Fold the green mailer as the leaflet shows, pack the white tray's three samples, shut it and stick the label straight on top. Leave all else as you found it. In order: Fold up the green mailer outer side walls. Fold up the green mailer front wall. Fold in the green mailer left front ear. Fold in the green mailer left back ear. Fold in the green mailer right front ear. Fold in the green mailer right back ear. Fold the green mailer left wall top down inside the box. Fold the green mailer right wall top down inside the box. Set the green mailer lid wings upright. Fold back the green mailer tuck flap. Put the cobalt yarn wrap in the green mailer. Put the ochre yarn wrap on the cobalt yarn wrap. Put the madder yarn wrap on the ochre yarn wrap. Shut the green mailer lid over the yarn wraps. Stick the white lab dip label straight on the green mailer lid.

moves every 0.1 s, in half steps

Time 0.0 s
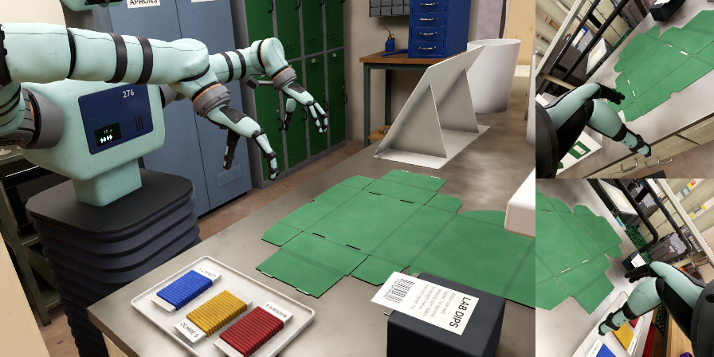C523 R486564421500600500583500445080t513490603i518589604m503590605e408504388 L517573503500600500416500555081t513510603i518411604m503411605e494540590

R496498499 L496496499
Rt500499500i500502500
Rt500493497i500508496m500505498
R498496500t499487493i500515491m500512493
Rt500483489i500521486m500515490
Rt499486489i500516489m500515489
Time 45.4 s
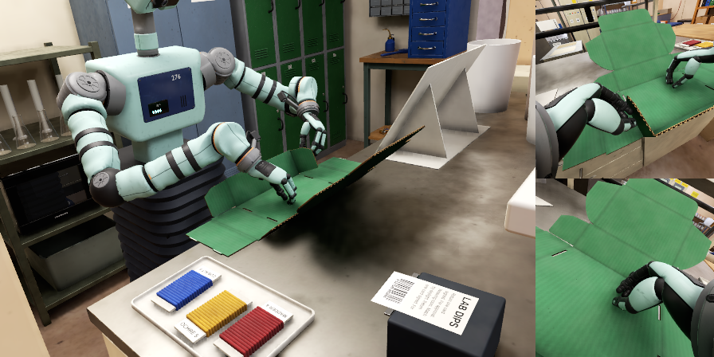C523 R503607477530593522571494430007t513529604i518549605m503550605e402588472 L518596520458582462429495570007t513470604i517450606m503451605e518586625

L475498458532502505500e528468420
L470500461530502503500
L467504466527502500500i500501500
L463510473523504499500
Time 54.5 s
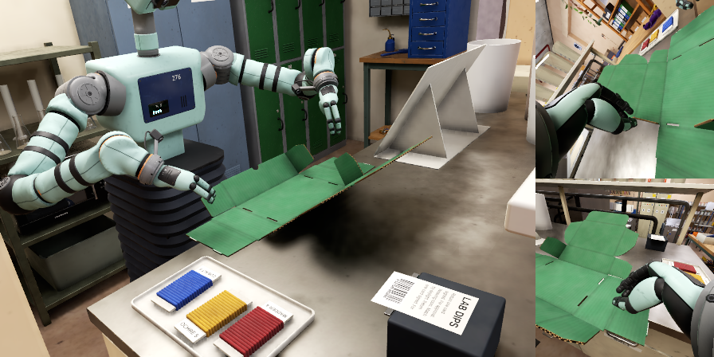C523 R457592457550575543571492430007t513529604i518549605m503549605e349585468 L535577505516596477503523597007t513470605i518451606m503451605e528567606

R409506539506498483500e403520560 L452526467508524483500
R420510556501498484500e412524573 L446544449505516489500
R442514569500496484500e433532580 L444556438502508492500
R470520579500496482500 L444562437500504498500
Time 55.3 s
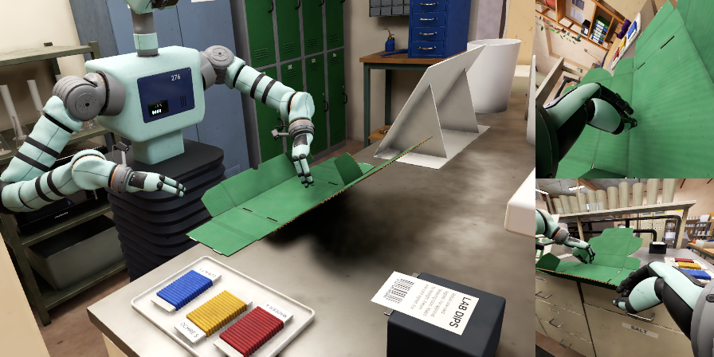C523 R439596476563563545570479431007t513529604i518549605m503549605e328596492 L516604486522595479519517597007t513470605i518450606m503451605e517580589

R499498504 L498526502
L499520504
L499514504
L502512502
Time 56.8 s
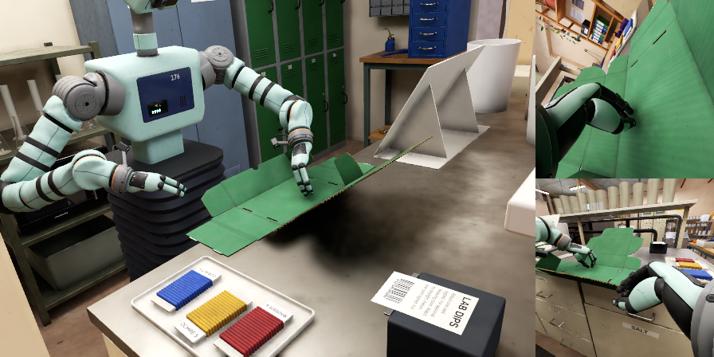C523 R440596476563563546570479432007t513529604i518549605m503549605e329596492 L515607486522595478519518597006t512469604i518450606m503451605e516582589

R517510516 Lt505507502
R530520529
R541522526
R545518510
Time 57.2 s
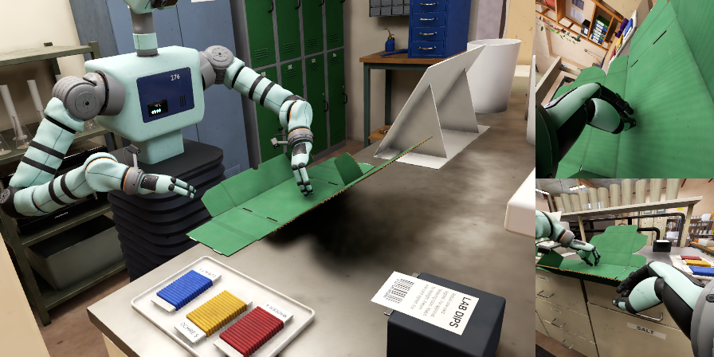C523 R446600481563563546570479432007t513529604i518549605m503549605e334602494 L515607486522595478519518597006t512469604i518450606m503451605e516582589

R536500487497502503500 Lt505508502
R525482469494502507500
R529476459494502511500e544486448 Lt506508502
R542476460492502517500m500501500e560482440
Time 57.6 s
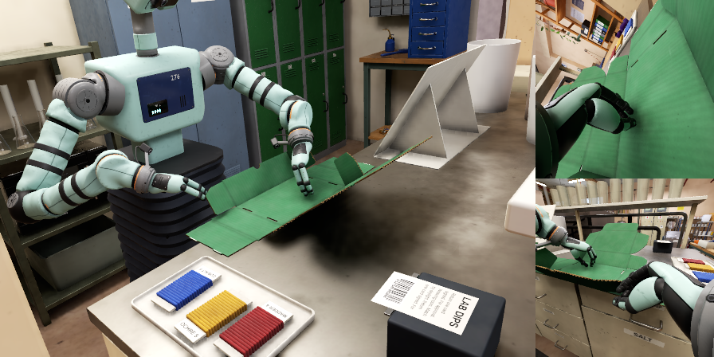C523 R452599475560567543570481432007t513529604i518549605m504548605e343602486 L515607486522595478519518597006t512469604i518450606m503451605e516582589

R560478470497502524500 Lt506509502
R569480483500504527500
R558486496501504525500 Lt506509501
R539492507502502521500
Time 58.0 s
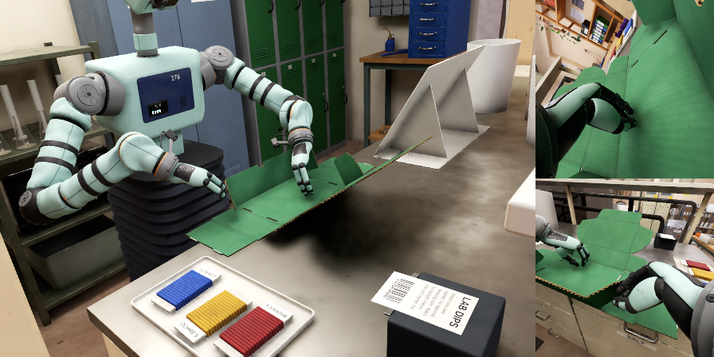C523 R465596470548577542571494430007t513529604i518548605m504549605e360595472 L516607486522595478519518597007t512470604i518450606m503451605e516582589

R532494511502500519500
R534496514502500521500i500502501
R538496521503498525500
R541498527503498531500 Lt506509503
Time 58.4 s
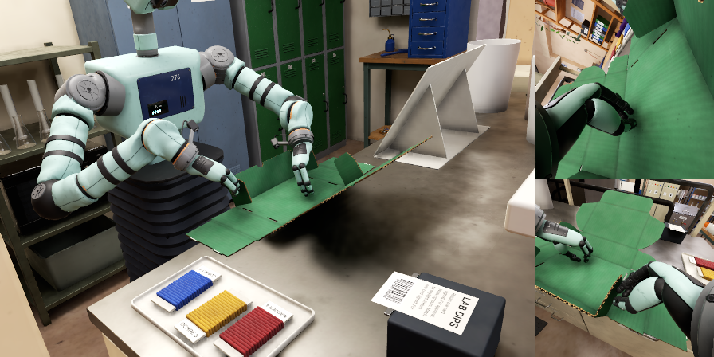C523 R472596473534583544572507431007t513529604i518549605m504549605e373589466 L516607486522595478519518597007t513470603i518450606m503451605e516583589

R536500531501498531500
R532504534498498526500
R524510538499496522500i500499499
R518514541500496520500e548492506
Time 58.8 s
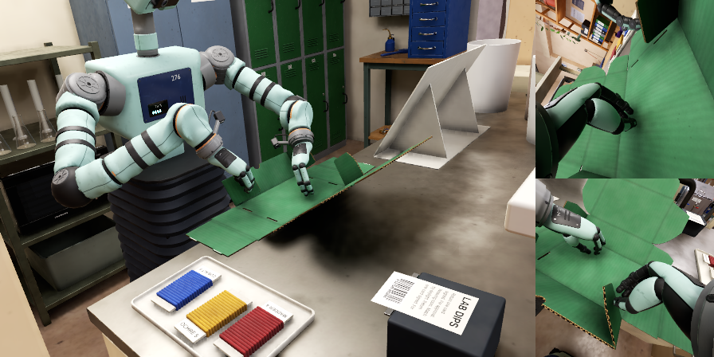C523 R479597480515588545570523432007t512529604i518550606m504549605e388581463 L516607486522595478519518597006t513470604i518450606m503451605e516582589

R511520541499498514500
R502520535t501500501
R494502509498500498500 Lt506510502
R492482482496500489500
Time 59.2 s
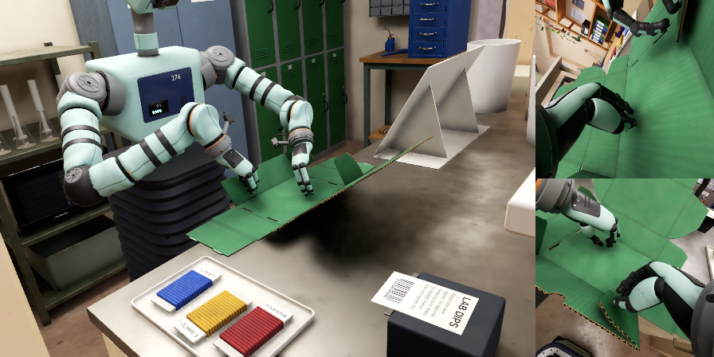C523 R479601486510589544569526432006t513530605i518549605m504549605e391582464 L516607486522595478519518597006t513469604i518450606m503451605e516582589

R490472469495500487500
R486472470495502485500 Lt506511503
R479474473498502483500t499499500
R473478476498502483500
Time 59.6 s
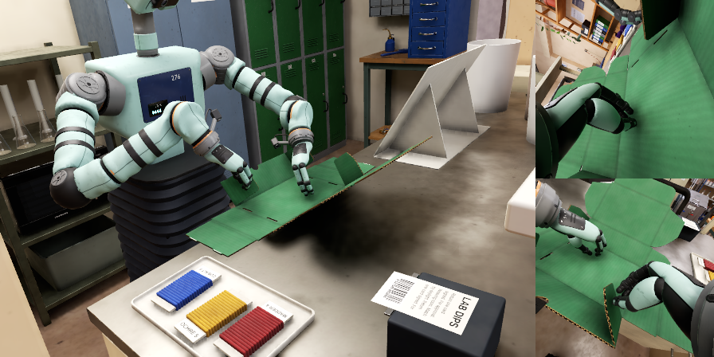C523 R476595480521589541571515431007t513530605i518549605m504549605e384583463 L516607486522595478519518597006t513470605i518450606m503451605e516582589

R470482477496500481500 Lt506511502
R468482477496500481500
R462482467 Lt506512502
R458484456501500496500e449494497 Lt506512502
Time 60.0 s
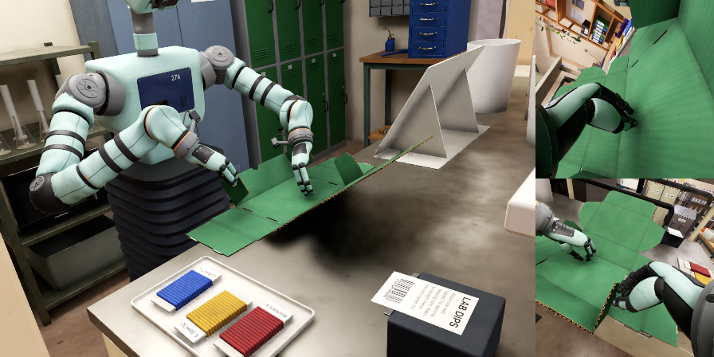C523 R469591473532587539572505430007t512529605i518549605m504549605e372584463 L516607486522595478519518597006t513470605i518450606m503451605e516582589

R469490446501500496500e459496499
R485496439e475498501
R506504438500500498500
R524512440 Lt506512501
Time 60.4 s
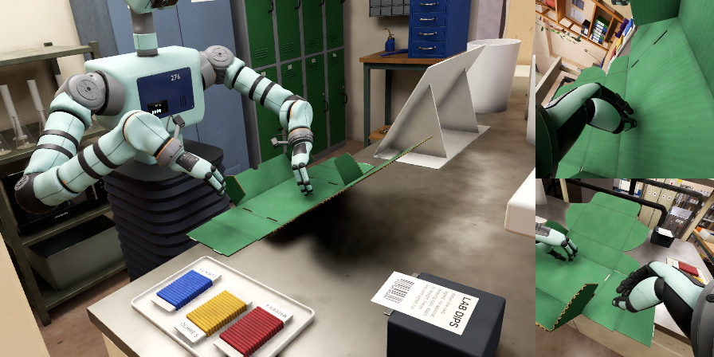C523 R465590460534585539572504431007t512529605i518549605m504549605e366584463 L515607486522595478519518597007t512470605i518450606m503451605e516582589

R534516446500502498500
R540518447
R542518450498500498500
R539516455499500496500
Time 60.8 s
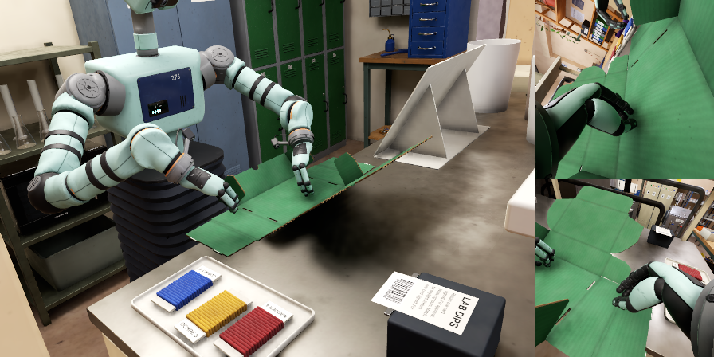C523 R473595448535585540572503431007t512529605i518549605m504549605e374584463 L516607486522595478519518597008t513471603i518450606m503451605e516582589

R524510475 Lt506511503
R510502494
hold
hold
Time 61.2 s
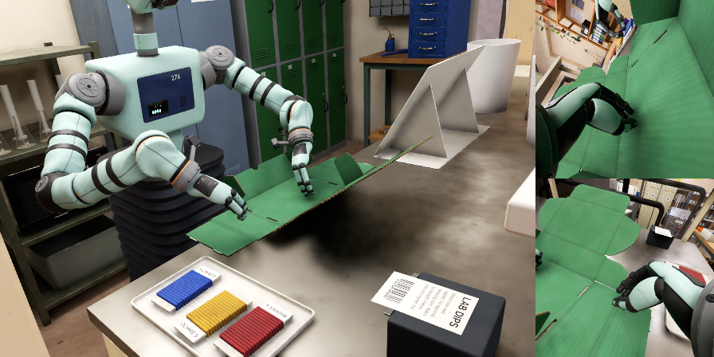C523 R476596444536584540572502430007t512529605i518549605m504549605e377584463 L516607486522595478519518597007t513470604i518450606m503451605e516582589

hold
hold
R521506480
R538516457500500498500
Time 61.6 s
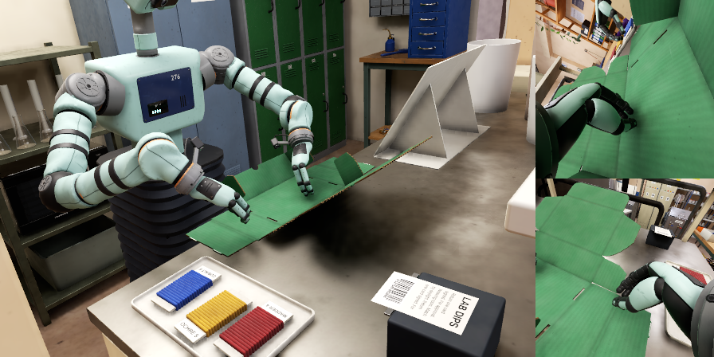C523 R479597441536584540572502430007t512529605i518549605m504549605e379584463 L516607486522595478519518597007t513470604i518450606m503451605e516582589

R546518451 Lt507511503
R546516451
R547514453498502498500
R549514455499502496500
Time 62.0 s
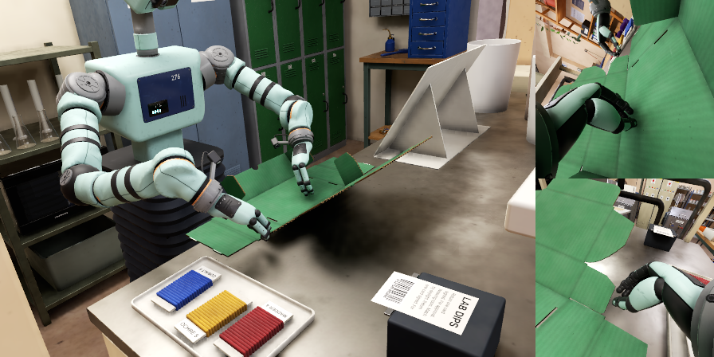C523 R489602430538583541572501430007t512529605i518549605m504549605e391581464 L516607486522595478519518597007t513470605i518450606m503451605e516582589

R555514463 Lt507511502
R560512476
R558506507
R546498533
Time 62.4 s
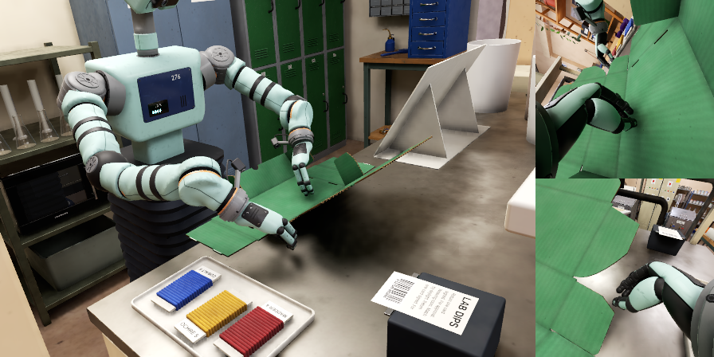C523 R501604427538583541572501430007t512529605i518549605m504549605e406575466 L516607486522595478519518597007t513470605i518450606m503451605e516582589

R505482534498500498500
R462470522
R452474522498500502500 Lt506511502
R463480527497500503500t500499500
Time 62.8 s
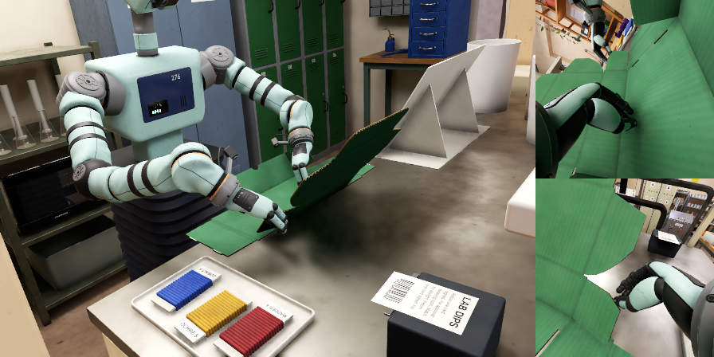C523 R495599433538584539571499430006t513531605i518549605m504549605e398579465 L516607486522595478519518597007t513470605i518450606m503451605e516582589

R471484530497500505500t500498500 Lt506511501
R474484535495500505500 Lt506511501
R483480549487500505500e479514502
R492480564478500505500 Lt505511502
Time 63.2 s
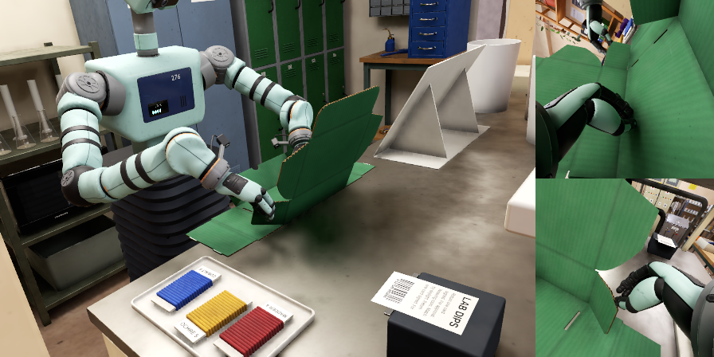C523 R490596442536588531571496430006t512530604i518549605m504549605e391582464 L516607486522595478519518597007t513471603i518450606m503451605e516582589

R509484563476500505500t501498500
R523488554479500504500
R529490545480500500500 Lt505510503
R532494540480500496500
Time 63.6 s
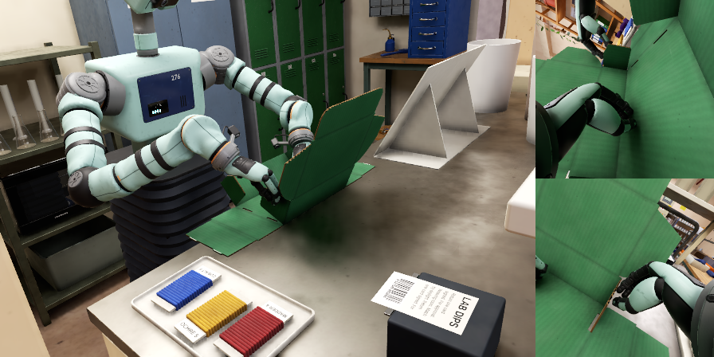C523 R495594452535593515571485431008t513528604i517549605m504549605e393584466 L516607486522595478519518597007t512471604i518450606m503451605e516582589

R533502534483500494500 Lt505509503
R536508531485502495500t500501500i500500501
R541516527486502497500
R542522522490502498500
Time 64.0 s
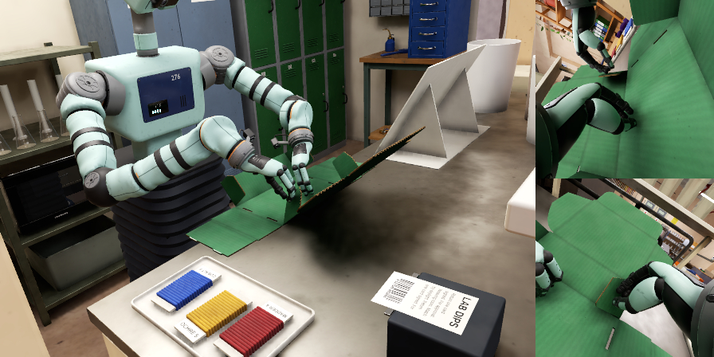C523 R503597458537593505569476432007t513529604i517549606m504549605e400587470 L516607486522595478519518597006t513470604i518450606m503451605e516582589

R540528515492500498500
R529528506494500499500i501501500
R504504499
R479480493502500498500
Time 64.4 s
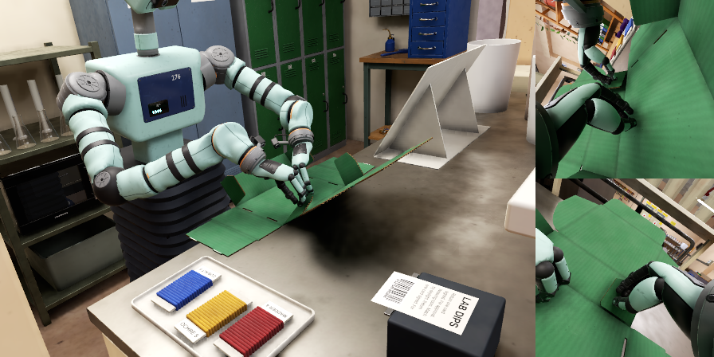C523 R507599459538592502569473433007t513529604i518549605m504549605e403588473 L516607486522595478519518597006t513470604i518450606m503451605e516582589

R467468491506500499500
R466466488508498500500 Lt504510502
R469474481508498500500
R473482474509498498500i499500500
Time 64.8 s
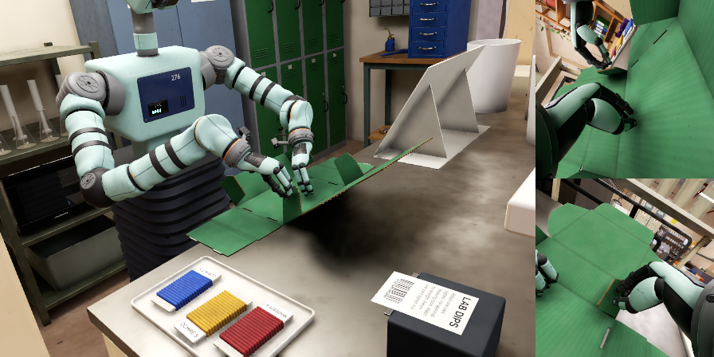C523 R500594455539592508569476432007t513529604i518549605m504549605e398587469 L516607486522595478519518597006t513470604i518450606m503451605e516582589

R476484470511498498500
R473484472509498498500
R467482472504498499500
R462480475
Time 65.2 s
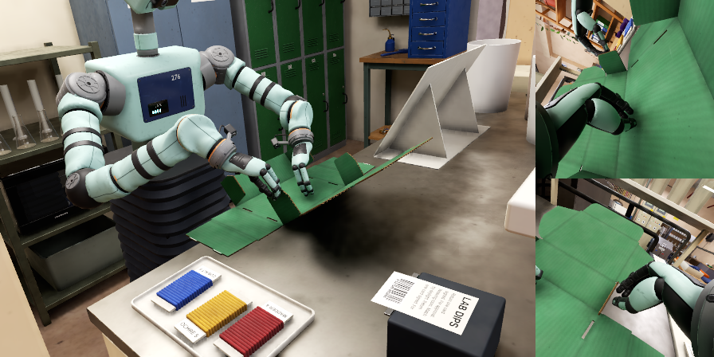C523 R493590449540591513570479432007t513529604i517549605m504549605e392585466 L516607486522595478519518597007t512470604i518450606m503451605e516582589

R474484486
R493494496
hold
hold
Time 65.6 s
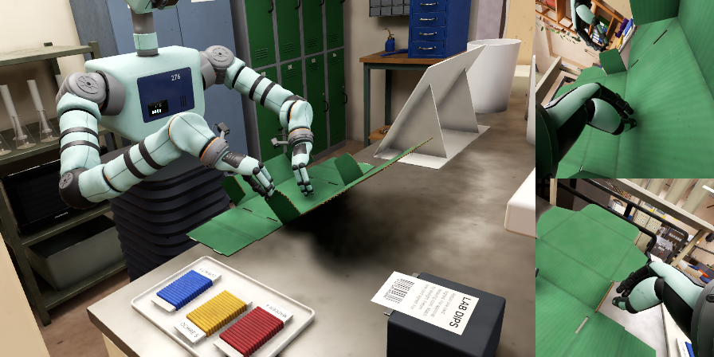C523 R491589448540591513570479432007t513529604i517549605m504549605e389584465 L516607486522595478519518597007t512470604i518450606m503451605e516582589

R497490497511500494500t500499500i500502500m500501500
R490484492521500488500t500497500i500503500m500503500 Lt504510503
R488482489523498487500t500492500i500507500m500507500
R490482490526498485500t500497500i500502500m500503500
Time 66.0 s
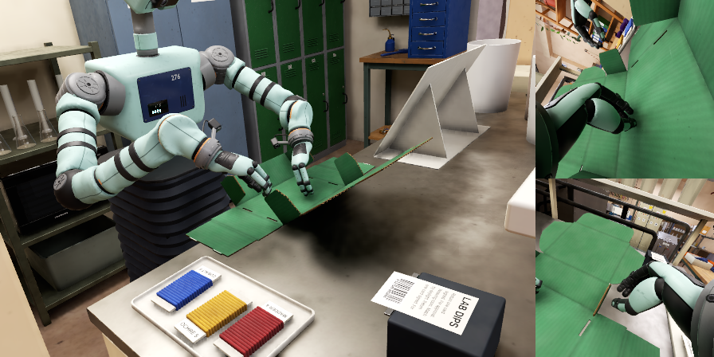C523 R489586447547584527569483430016t513525604i517554605m504554605e387584464 L515607486522595478519518597007t512470605i518450606m503451605e516582589

R490484492526500485500t500494500i500506500m500506500
R491484494523500487500t500498500i500502500m500502500 Lt504510502
R493484494523498487500t500493500i500508500m500507500
R495486497525498487500t500498500i500502500m500502500
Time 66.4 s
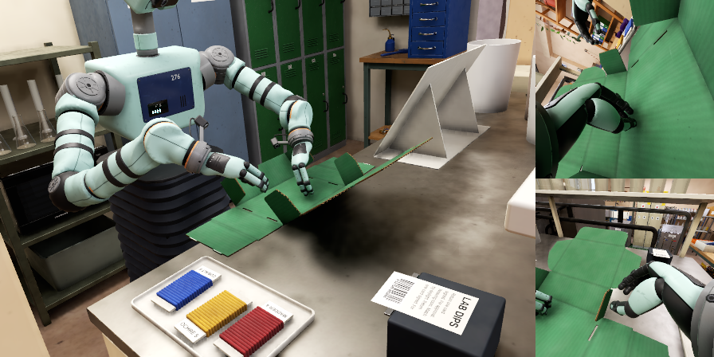C523 R487582446556572542568490427026t513520604i517559606m503559605e383585464 L515607486522595478519518597006t512470605i518450606m503451605e516582589

R498488500525498487500t500493500i500507500m500507500
R502488502524500485500t500498500i500501500m500502500
R503492505524500485500t500493500i500507500m500507500
R503494507525498487500t500498500i500501500m500501500 Lt503511502
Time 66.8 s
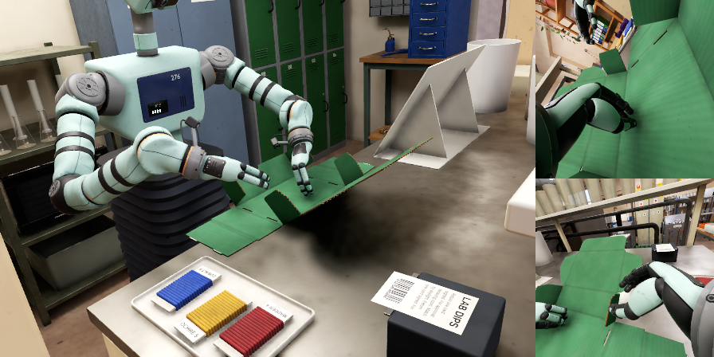C523 R488580447562556554568496427036t513515604i517564606m503564605e383588466 L515607486522595478519518597007t512470605i518450606m503451605e516582589

R506494510525498487500t500493500i500507500m500506500
R508494510523500487500t500498500i500502500m500501500
R510496512523500487500t500493500i500507500m500507500
R511498515526498485500t500498500i500501500m500502500 Lt503511501
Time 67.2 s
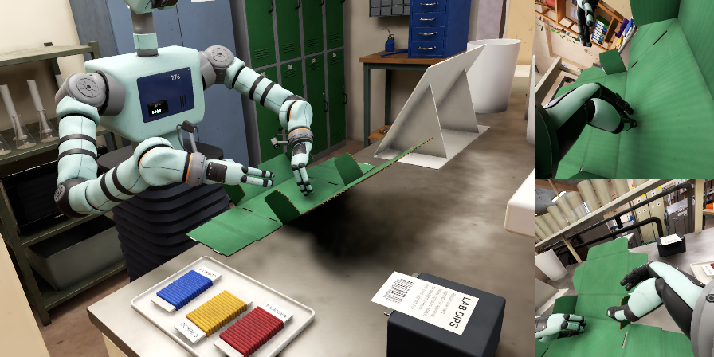C523 R489578449567538564568502427046t513510604i518569606m503569605e383591468 L515607486522595478519518597007t512470605i518450606m503451605e516582589

R513500517524498485500t500493500i500506500m500507500
R515500518523500487500t500498500i500502500m500502500
R515502518523500489500t500493500i500507500m500507500
R513506515521498488500t500498500i500502500m500502500
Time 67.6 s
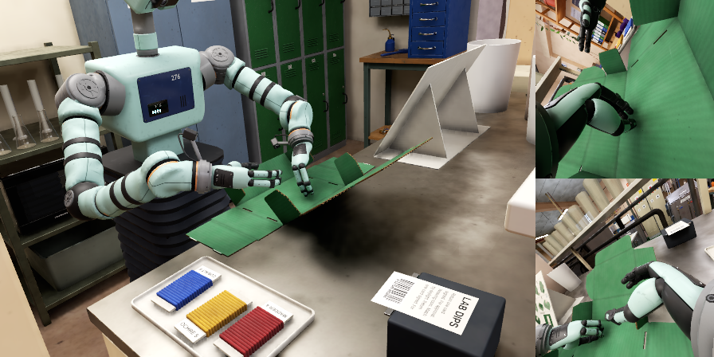C523 R492579453569519570570508429056t513505604i518574606m503574605e386595473 L515607486522595478519518597007t512471603i518450606m503451605e516582589

R513508513519498488500t500493500i500507500m500507500 Lt503510503
R513510513519500490500t500497500i500502500m500502500
R514518511514500493500t500492500i500507500m500507500 Lt504509503
R514524509510500494500t500497500i500503500m500503500
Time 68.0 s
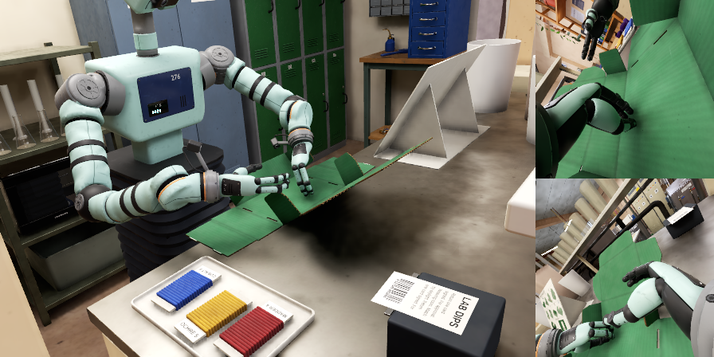C523 R495582455570505572571512430068t512499605i518580606m503580605e389599477 L515607486522595478519518597007t512470604i518450606m503451605e516582589

R515532505t500492500i500507500m500508500
R512536503t500497500i500503500m500503500
R499522512500500500500t500493499i500507499m500508500
R487506522t500497499i500503499m500503499
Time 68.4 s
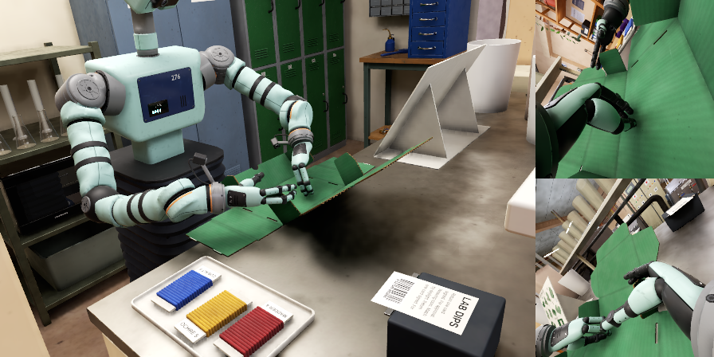C523 R496588457570503572571512431080t512492604i518587605m503587606e390602481 L515607486522595478519518597007t512470604i518450606m503451605e516582589

R480500526t500493497i500507497m500508498
R479500530498500500500t500495498i500503499m500503499
R479500532t500493496i500509495m499508496
R476502534t500497498i500505497m498504498
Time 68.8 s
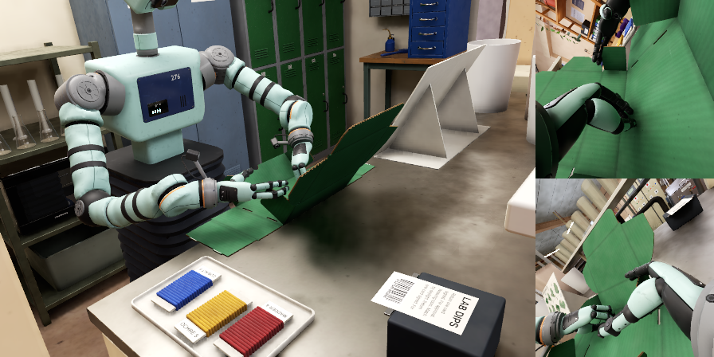C523 R491587463570504571571510430080t513486601i518591604m506595602e384606484 L515607486522595478519518597006t512470604i518450606m503451605e516582589

R471504537503498503500t500493496i500510494m497509494e471520518
R471504539505498503500t499490494i500514491m496513490
R471506539507500506500t497486491i500518488m496517486
R470508534t499491495i500506496m495506496 Lt504511502
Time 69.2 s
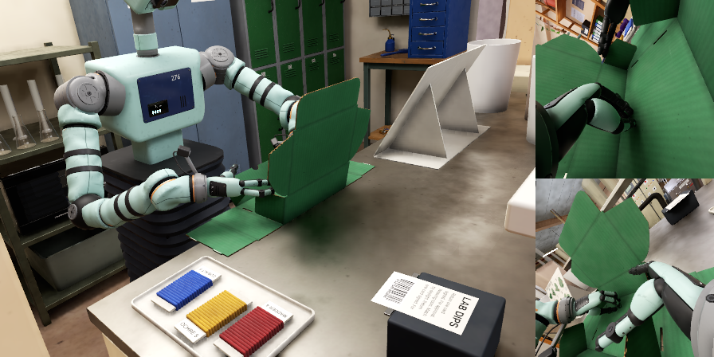C523 R485588472570504571570513430080t511474594i517603597m507610591e377610488 L515607486522595478519518597006t512470604i518450606m503451605e516583589

R479514522495498495500t501498498i500504496m494504497
R492518508487498485500t502500500i501504496m494501499
R500514498490498488500t501501500i501506495m494501499
R503508495t498503502i500499499m497499501
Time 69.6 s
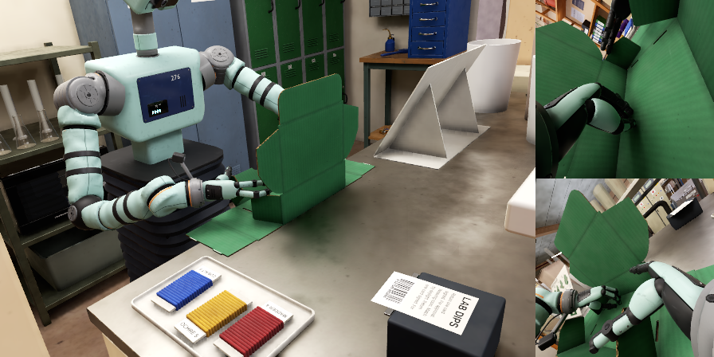C523 R483590473570504572572503430080t519473593i518604597m503611591e375612492 L515607486522595478519518597006t512470604i518450606m503451605e516583589

R506508493500500500500t494505503i500498500m499496504
R506508491498500498500i500495502m500493506
R506508491497500495500t493504502i500497500m499490508
R506510493497500495500t493504503i500496501m498493505
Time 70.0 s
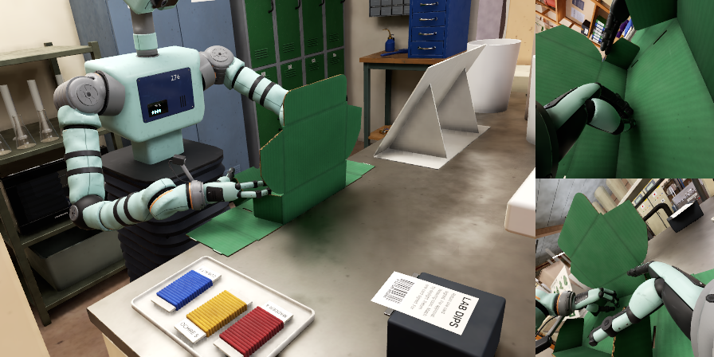C523 R483590471570504571571501430080t521478596i517596601m505602598e376612491 L515607486522595478519518597007t512470604i518450606m503451605e516583589

R505510495497500495500t492508505i500497501m498494504
R507510495495500495500t491508505i501496501m498494503
R509510496495500495500t490508504m498495503
R509510498497500495500t490507503i500497501m498493504
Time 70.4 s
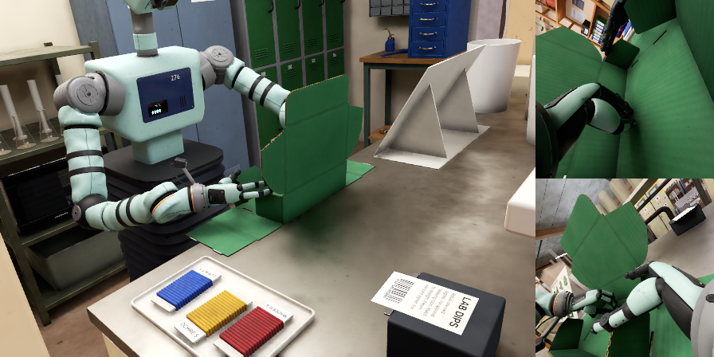C523 R485591470570504571572496430080t523487602i518588605m506595602e378612492 L515607486522595478519518597007t512470604i518450606m503451605e516583589

R510510500497500495500t490505503m498496503
R512510503495500493500t490504502i500497501m497494503
R514510503495500493500i500498500m497495501
R513510505495500495500t490504501i500498500m497493501
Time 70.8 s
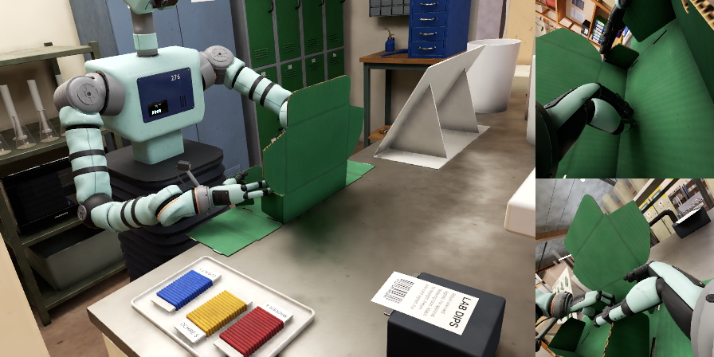C523 R487592470570504571571491430078t522494605i517582606m506588605e380612493 L515607486522595478519518597006t512470604i518450606m503451605e516583589

R515510507495500495500t490504500i500499499
R515512507495500493500i500501499m497495500
R511516505t490500499m498496500
R505518505498500498500t490498499i500508498m498496500
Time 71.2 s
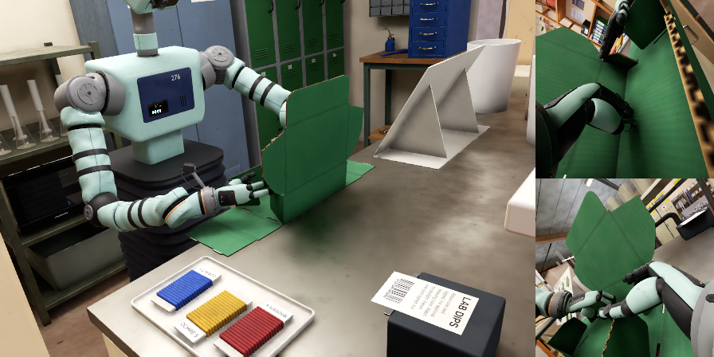C523 R490592471570503571571487431064t524504606i517579607m506583605e384613495 L515607486522595478519518597006t512470604i518450606m503451605e516583589

R502516502t490494499i500508498m498500500
Rt490506500i500498500m497496500
Rt491522498i500483502m497490500
Rt493537492i499471501m497485499
